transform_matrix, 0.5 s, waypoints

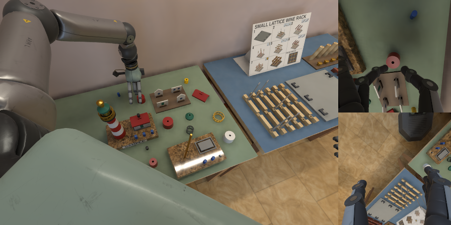R 425 -367 1166, 0 0 -100, 0 100 0, 126, tips 0 -75 145, 23 74 147, 0 74 147, -23 74 147. L 546 430 890, -6 -4 -100, 87 49 -7, 28, tips 0 23 145, 23 -103 129, 0 -22 147, -23 -101 131. Base. Head 26 57. Camera 118 30 1530, 48 24 -84, 43 -90 0
right matrix: -1.000 0.000 -0.002 0.425 0.000 1.000 0.002 -0.367 0.002 0.002 -1.000 1.166; gripper: 0.126; thumb: 0.000 -0.075 0.145; index: 0.023 0.074 0.147; middle: 0.000 0.074 0.147; ring: -0.023 0.074 0.147
left matrix: -0.488 0.871 -0.062 0.546 0.873 0.486 -0.039 0.430 -0.003 -0.073 -0.997 0.890; gripper: 0.028; thumb: 0.000 0.023 0.145; index: 0.023 -0.103 0.129; middle: 0.000 -0.022 0.147; ring: -0.023 -0.101 0.131
base: 0.000 0.000 0.000
head: 0.450 0.999

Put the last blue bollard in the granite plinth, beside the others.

right matrix: -1.000 0.000 -0.001 0.424 0.000 1.000 0.001 -0.366 0.001 0.001 -1.000 1.166
left matrix: -0.624 0.780 -0.056 0.513 0.782 0.622 -0.044 0.559 0.001 -0.071 -0.997 0.856; thumb: 0.000 0.024 0.145; ring: -0.023 -0.103 0.129
